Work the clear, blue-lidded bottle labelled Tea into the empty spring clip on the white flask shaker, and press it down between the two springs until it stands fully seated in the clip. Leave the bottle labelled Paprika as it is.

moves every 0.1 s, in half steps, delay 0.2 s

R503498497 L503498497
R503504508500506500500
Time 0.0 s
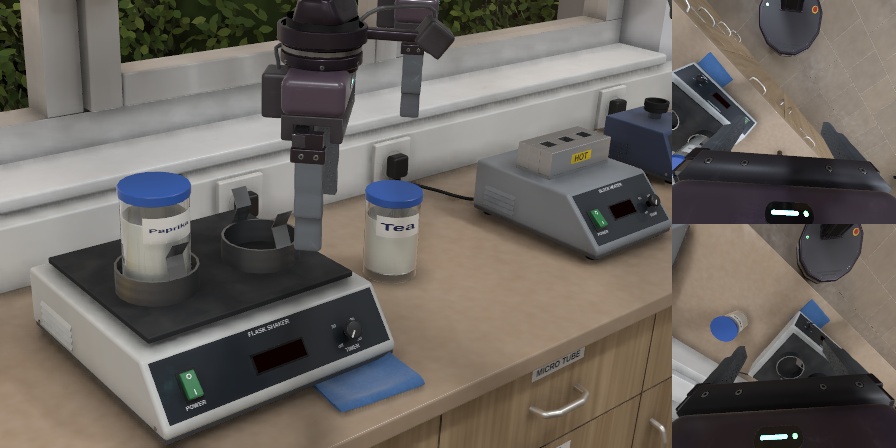C523 R527586540500600501490501400110e600497543 L500583443500600500490500400110e546484382

R503516527500514500500
R503530550500520500500
R502542571500526500500 L502500499
R502550582500530500500
R503554586501532502500
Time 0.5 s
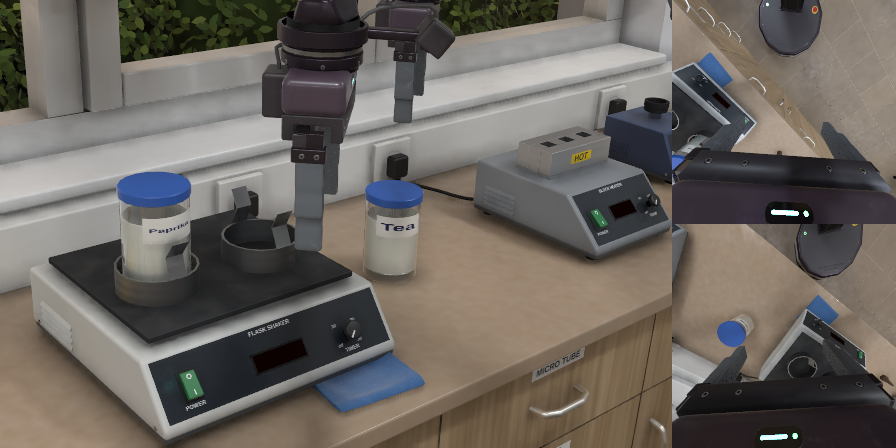C523 R527590549500600500478500402110e600499545 L500583442500600500490500400110e546483382

R503556586503536501500
R504558582502536499500
R504564577500536500500e466538518
R503568575501534502500
R503572567503534501500
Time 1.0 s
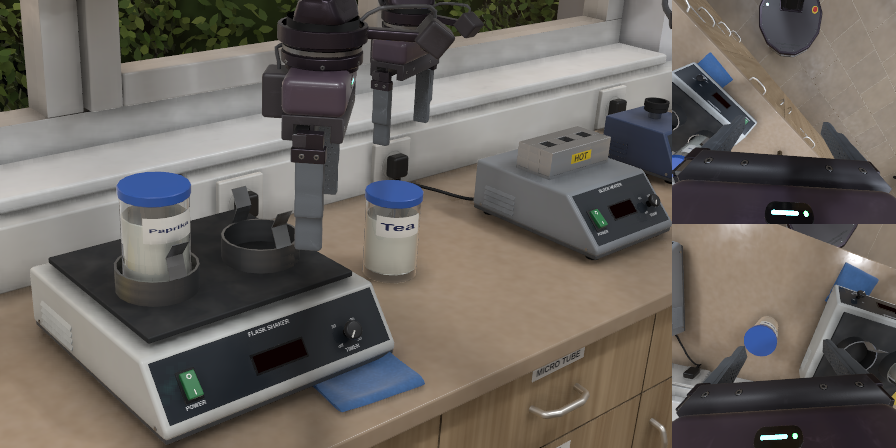C523 R527607573501600500448500415110e595509551 L500583443500600500490500400110e546483382

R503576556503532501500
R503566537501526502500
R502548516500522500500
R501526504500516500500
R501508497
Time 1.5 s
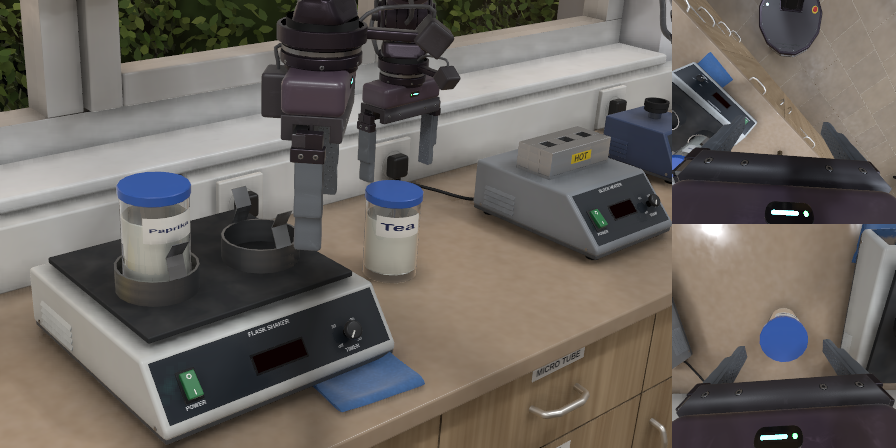C523 R527627588500600500426500433110e588521556 L500583443500600500490500400110e546484382

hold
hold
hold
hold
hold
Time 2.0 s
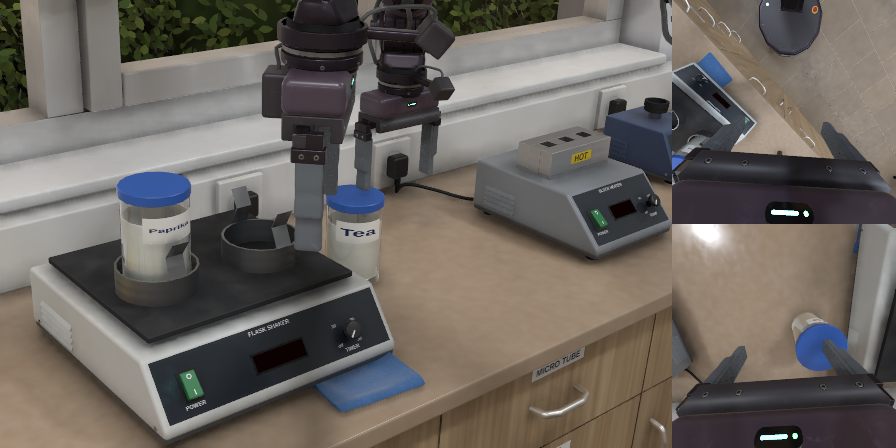C523 R527629589500600499423500437110e586524556 L500583443500600500490500400110e546484381

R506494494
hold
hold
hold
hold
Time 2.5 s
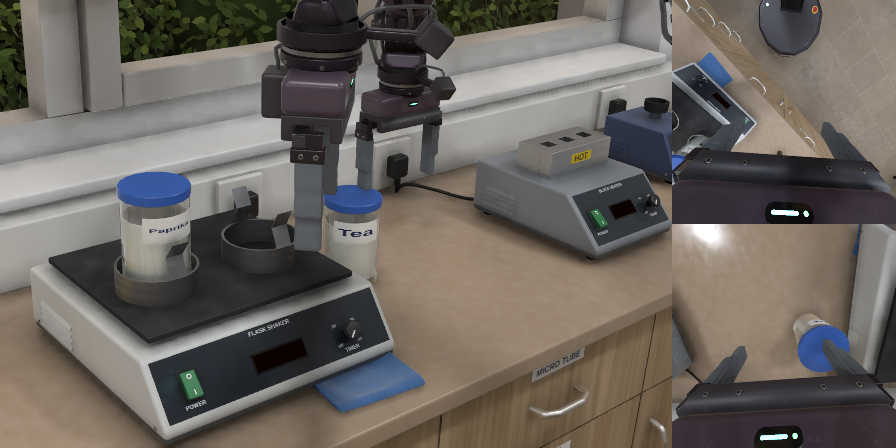C523 R527629588500600499423500436110e587524557 L500583443500600500490500400110e546484382

R488496491
R476496485
R463496479
R455496476
R458500477503500501500
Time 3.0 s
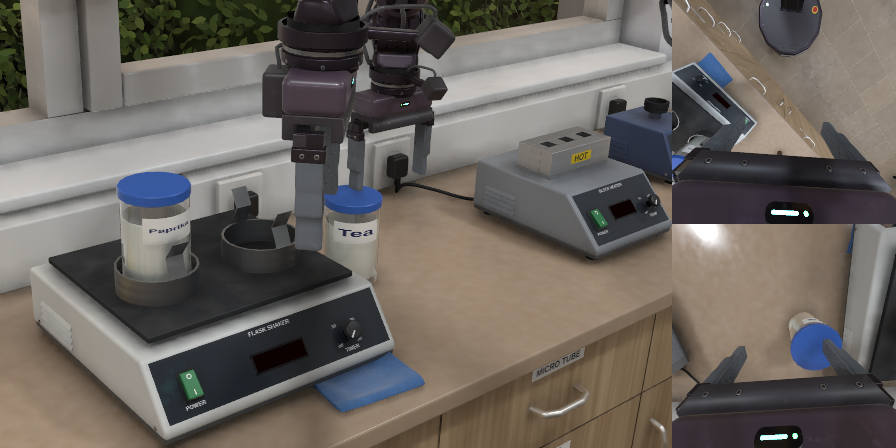C523 R523629587500600500423500437110e584523556 L500583443500600500490500400110e546484382

R465504480
R478516485
R486530490
R496540495
R501546497
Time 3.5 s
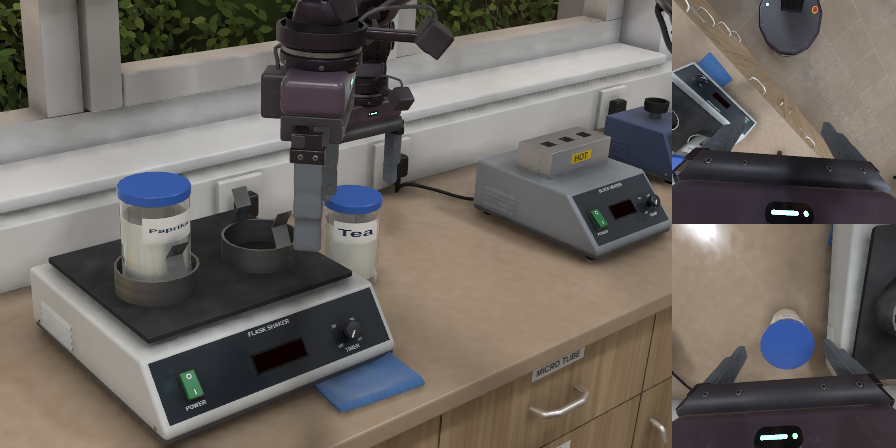C523 R513632582500600501423500437110e575523553 L500583443500600500490500400110e546484382

R501540497
R501526497
R503510497
hold
L503498497
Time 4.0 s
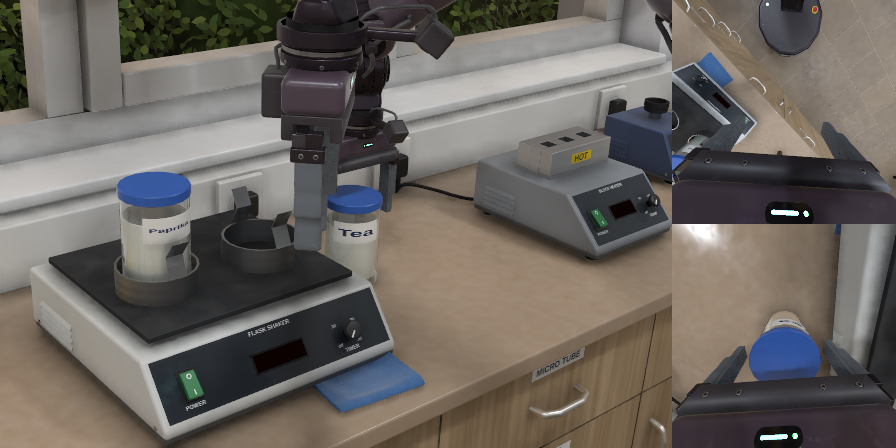C523 R512642582500600500423500437110e570529553 L500583443500600500490500400110e546484382

hold
R504498499500500500460
R502498499500500500460
R501498497500500500460
hold
R503496497500500500460
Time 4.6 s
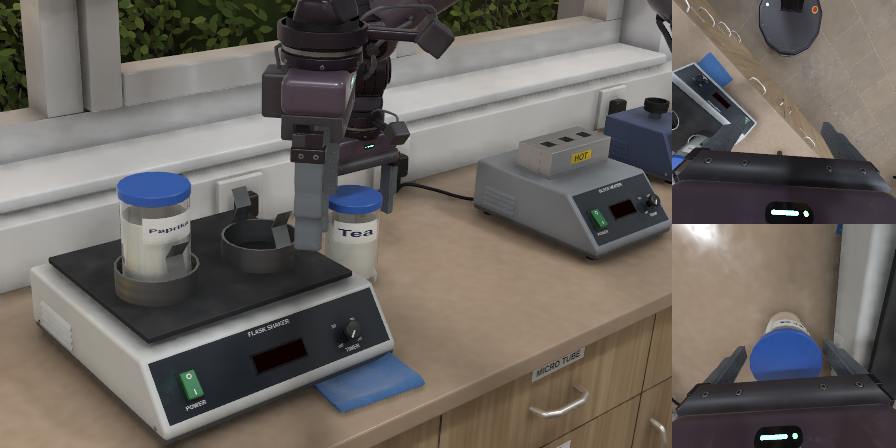C523 R512642582500600500423500437110e570529553 L500583443500600500490500400110e546484382

R503496497500500500460
R504492499500500500490
R503478497500502500490
R501458496501502502490
R500432494
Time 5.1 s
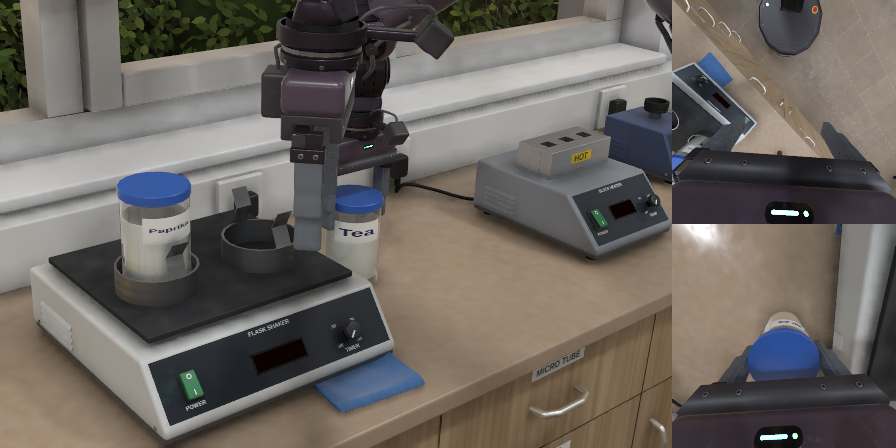C523 R512642582500600500423500436084e570529553 L500583443500600500490500400110e546484382

R499410492e509456490
R495402485e504454486
R488400479
R484404472
R476408464
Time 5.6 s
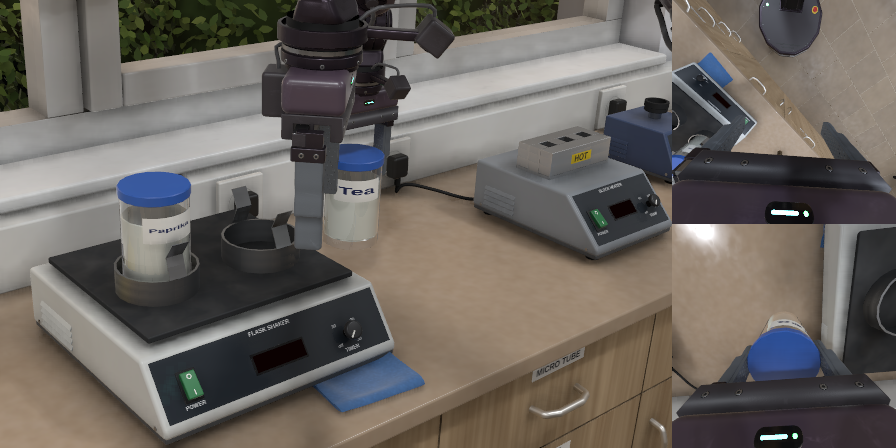C523 R511624581499600500422500437084e575520552 L500583443500600500490500400110e546483381

R469416456
R463424445
R458436436
R452448430
R448462425
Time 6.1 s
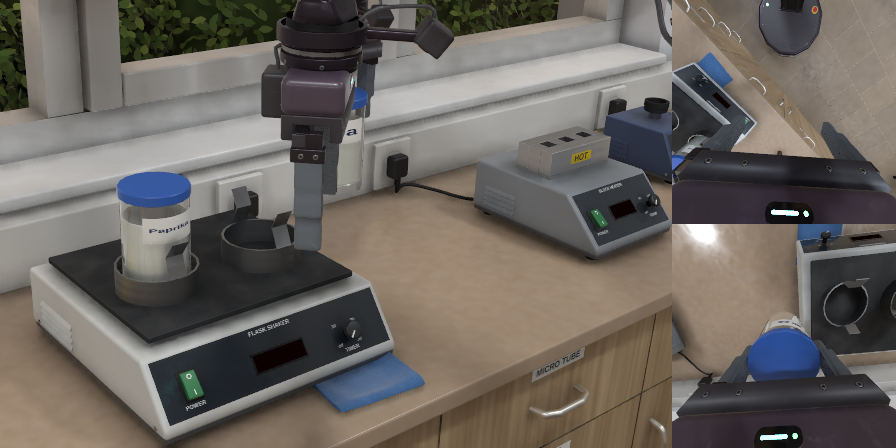C523 R503601571500600501422500437084e574509546 L500583443500600500490500400110e546483382

R445472424e447500470
R448482425
R454490431498500501500
R467494448
R480494467
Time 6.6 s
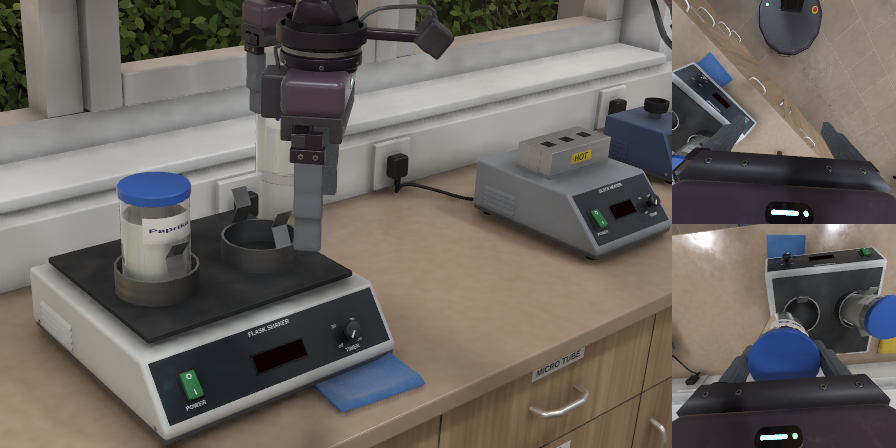C523 R488592551500600501422500437084e563506538 L500583443500600500490500400110e546483382

R491496482500500500500
hold
hold
hold
R505542496500498500500e486532514
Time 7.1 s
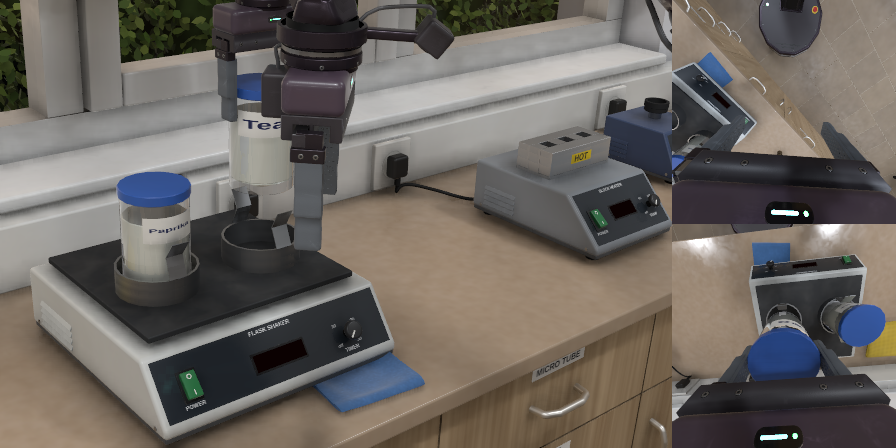C523 R482592543500600500422500437084e558506534 L500583443500600500490500400110e547483382

R505590496e482556526
R506610500
R504600499
R509598501
R493500498497500503500
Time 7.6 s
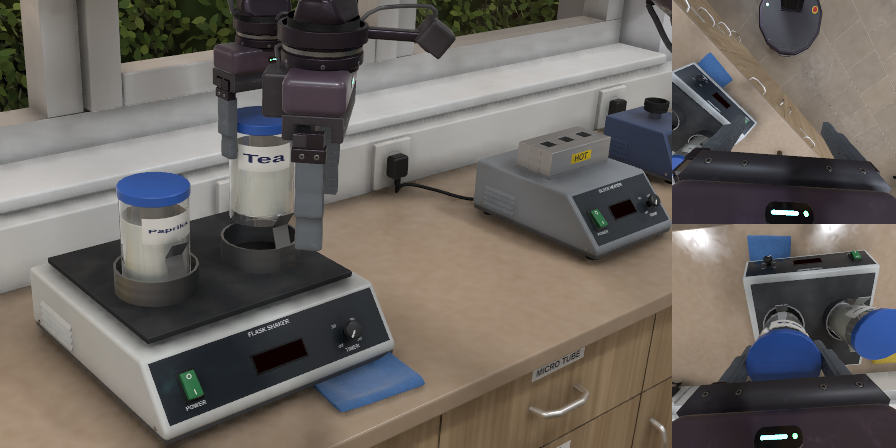C523 R482604543499600500423499437084e556513538 L501582443500600500490500400110e546483382

hold
R497502499500500500500
hold
R503504497
R503502497
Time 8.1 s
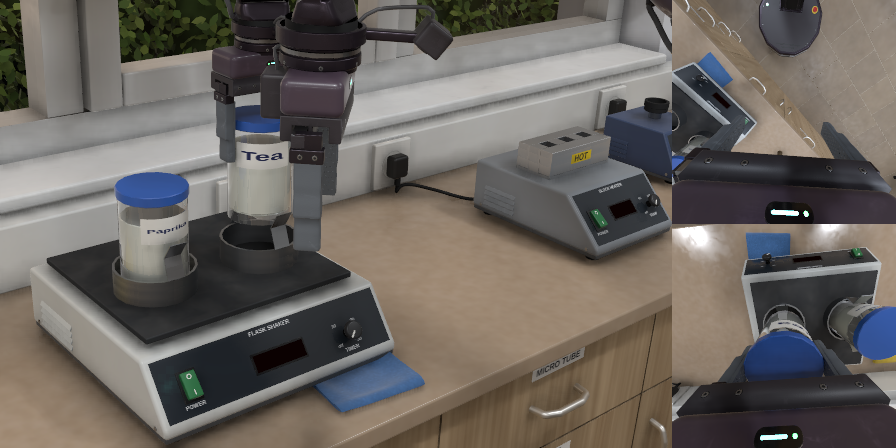C523 R482605543499600500422500437084e555513538 L500583443500600499490500400110e546484382

R504500499
hold
R506508498
R508518497498498501500
R508524497500486500500
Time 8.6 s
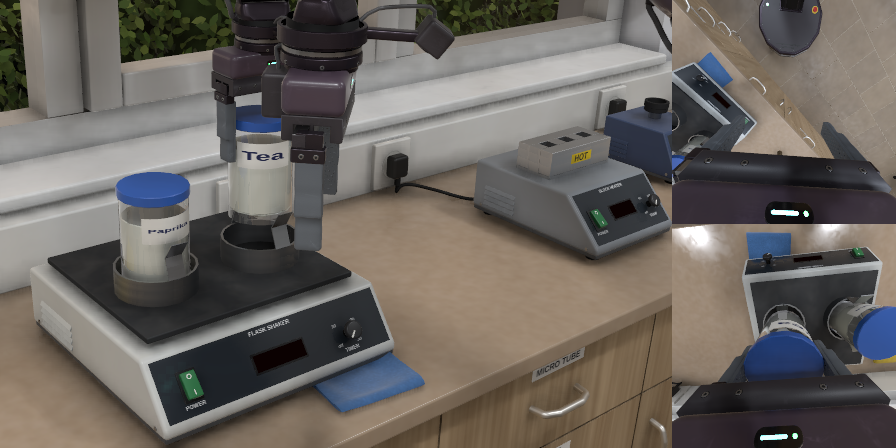C523 R482605543499600500422500437084e556513538 L500583443500600500490500400110e546483382

R508528497499470498500
R506528498499462498500
R506532500499460496500
R508534499501460496500
R507536502501460497500
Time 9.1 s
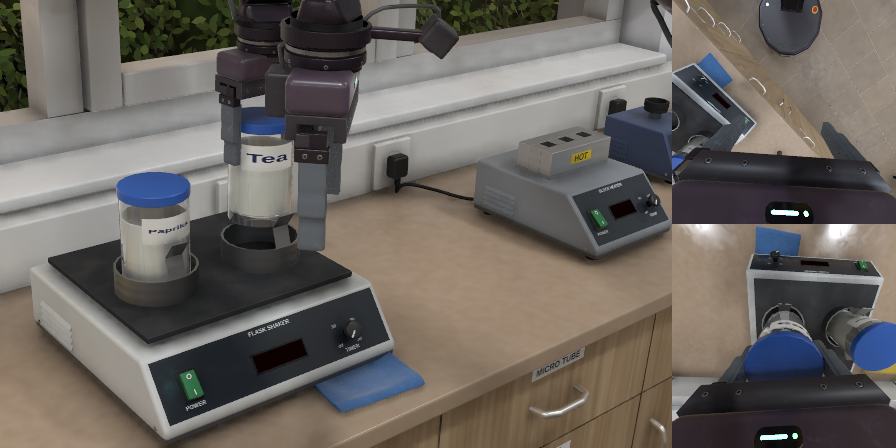C523 R482605543498600500435498424084e556513538 L501583442500600500490500400110e546484382

R507538502499458498500
R507538502497456497500
R506538500497468497500
hold
hold
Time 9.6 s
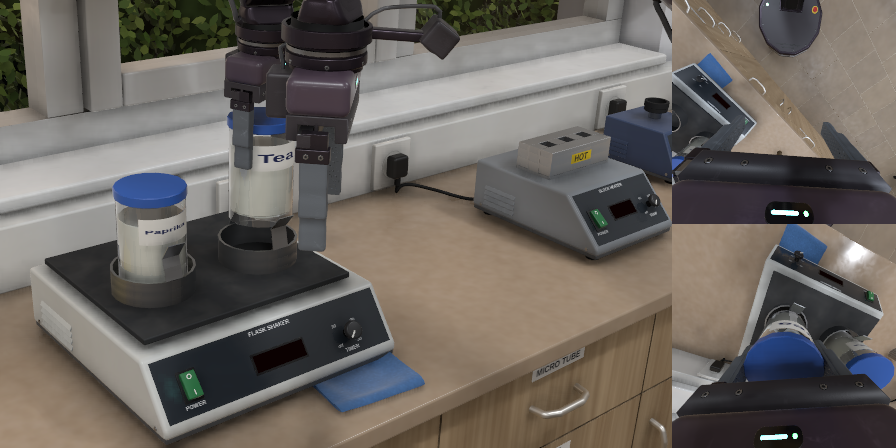C523 R482605543498600501464501407084e555511536 L501583442500600500490500400110e546484382

hold
R505544496492478496500
R505548496492462494500
R505550496490456495500
R504550494488456496500
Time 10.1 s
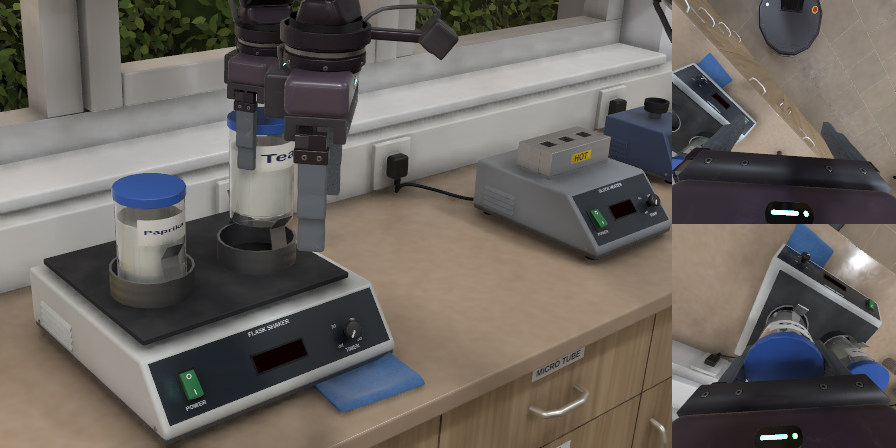C523 R482605543498600502472501404084e555511536 L501583442500600500490500400110e546484382

R509548488490460495500
R502504493496462501500
R509496490499460503500
R509496490501462504500
R506496492501476502500
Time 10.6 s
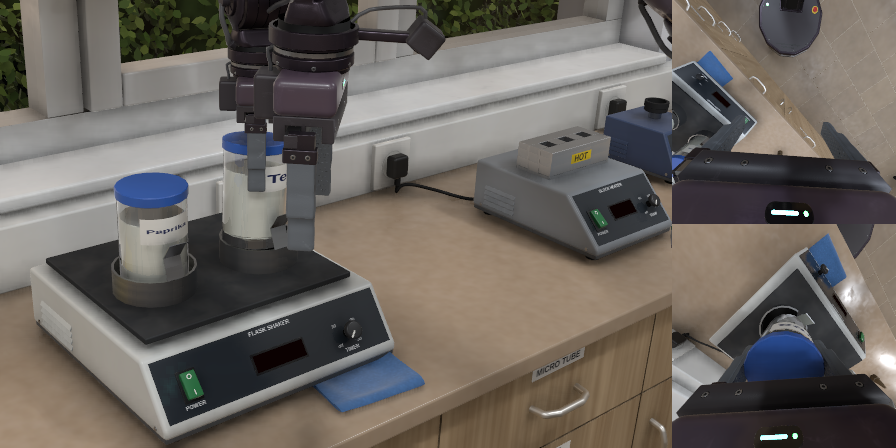C523 R481613543501600495509495401084e553512535 L499583443501600499490499400110e546484382

hold
hold
R504496494
hold
R506496494499502498500
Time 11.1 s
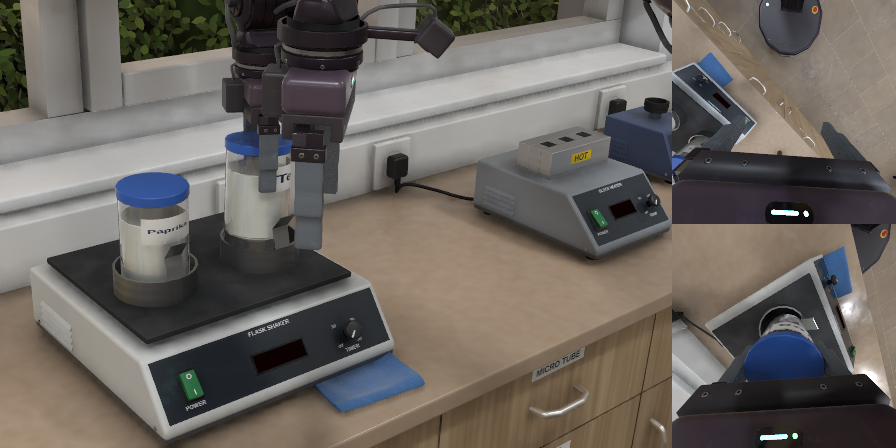C523 R481613543499600497527497404084e554511535 L500583443500600500490500400110e547483382

R507496495503514497500
R508498497509526497500e485516499
R506502498511532496500
R506506500507536495500
R504516501503538497500
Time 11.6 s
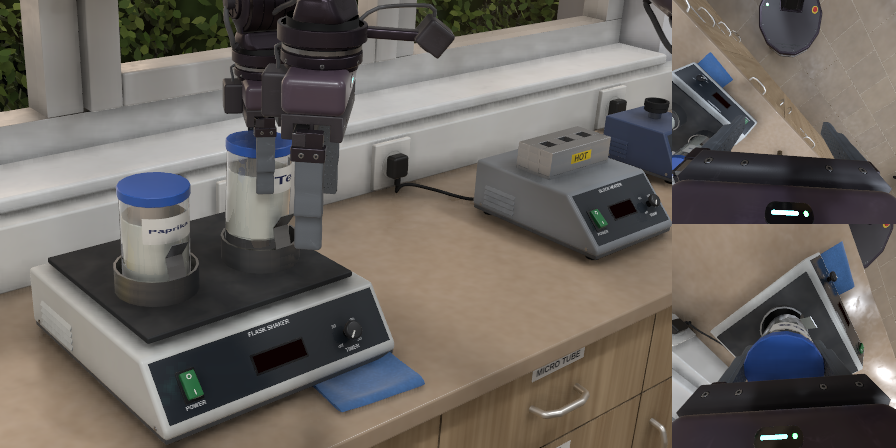C523 R482613543500600501515501401084e553511535 L500583443500600500490500400110e546483382

R504524499502538499500
R504530499502538499500
R504530499500534500500
R504528499500526500500
R506526498500516500500
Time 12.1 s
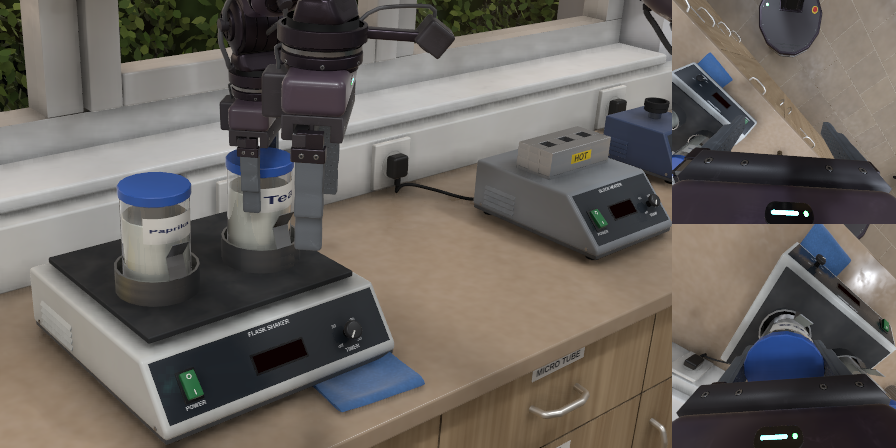C523 R482619543503600503480504402084e550516536 L500583443500600500490500400110e546483382

R506528498 L499500498
hold
hold
R508516499497504499526
R508508499
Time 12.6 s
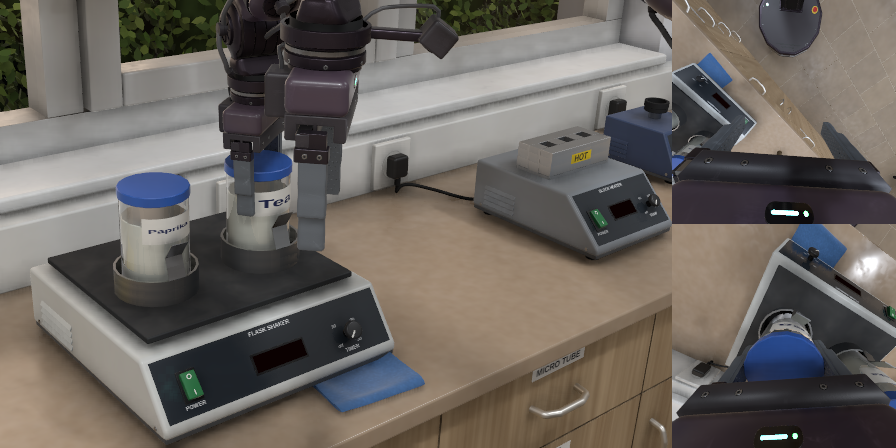C523 R482620543503600504472505404084e549518535 L501583442500600500490500400110e546483382

R508506499
hold
R506504498
R506502498
R505484496
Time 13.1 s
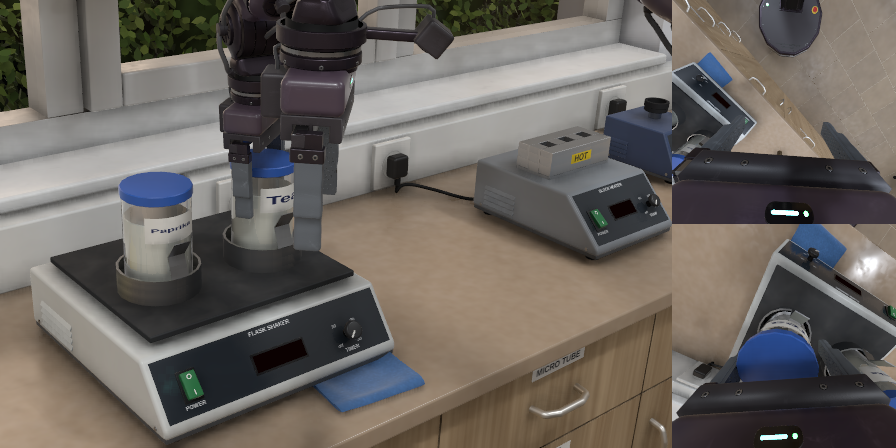C523 R482620543503600504471505405105e550518536 L500583443500600500490500400110e546483382

R509462495
R513442493
R516430492
R520426491
R524428491
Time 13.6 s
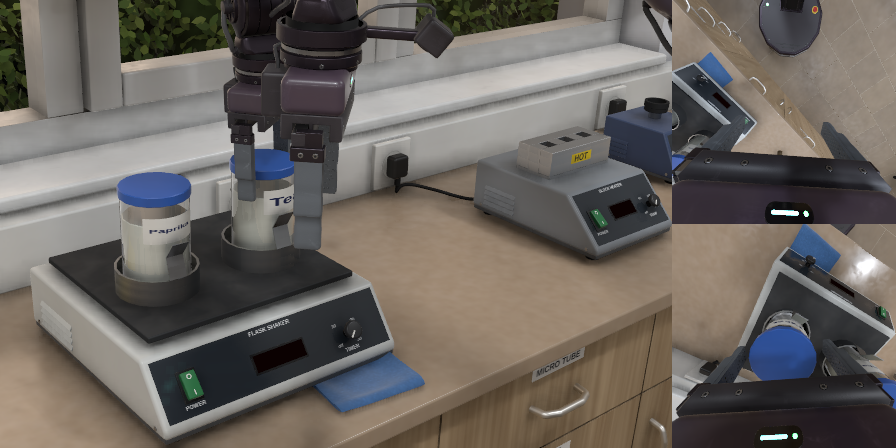C523 R484611543503600503470504405110e553515537 L500583443500600500490500400110e546483382

R532436489
R540446486
R538462487
R530478489
R519492493
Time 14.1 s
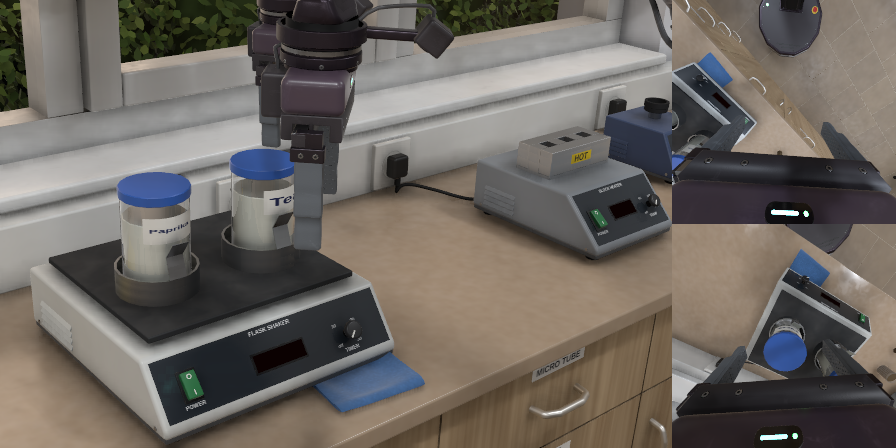C523 R492594540503600503470504405110e563506538 L500583443500600500490500400110e546483382

R507498495
hold
hold
hold
hold
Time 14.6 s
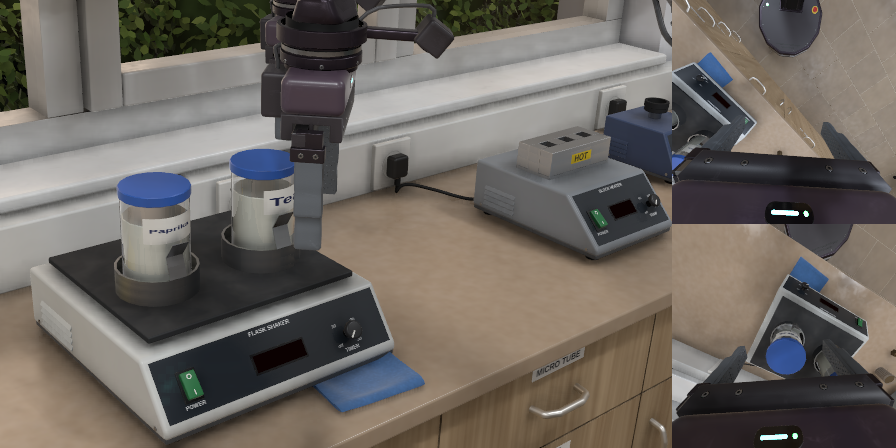C523 R494593539503600503470504405110e566504539 L500583443500600500490500400110e546483382

hold
hold
hold
hold
hold
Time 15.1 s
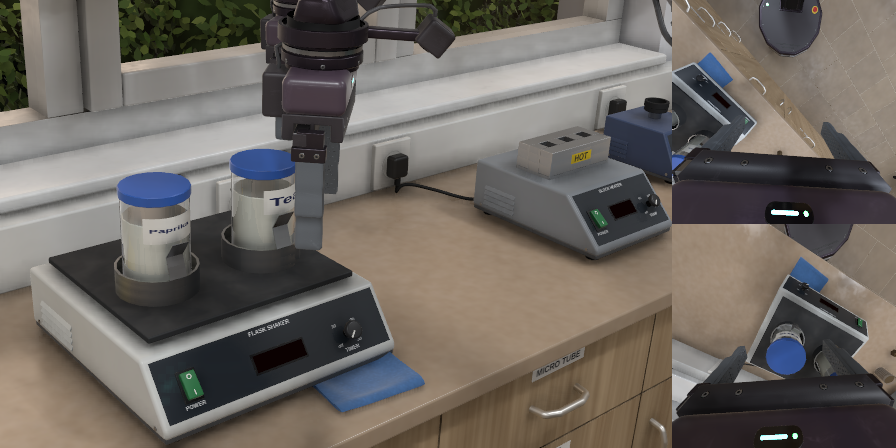C523 R494593539503600503470504405110e566504539 L500583443500600500490500400110e546483382

hold
hold
hold
hold
hold
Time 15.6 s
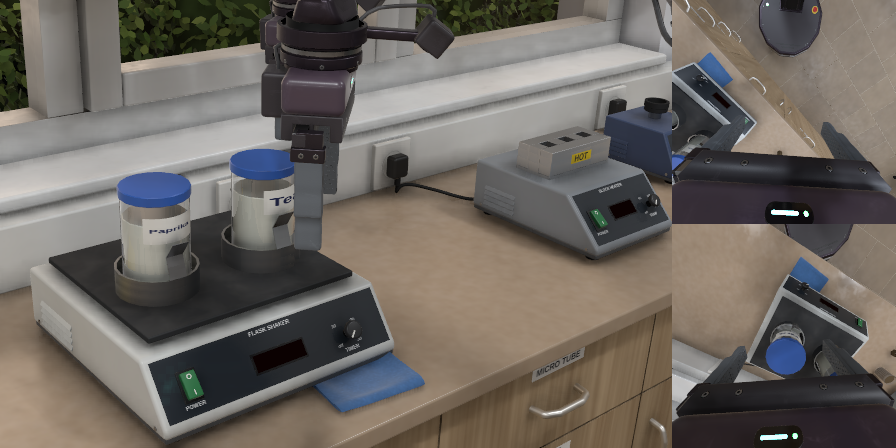C523 R494593539503600503470504405110e566504539 L500583443500600500490500400110e546483382

done
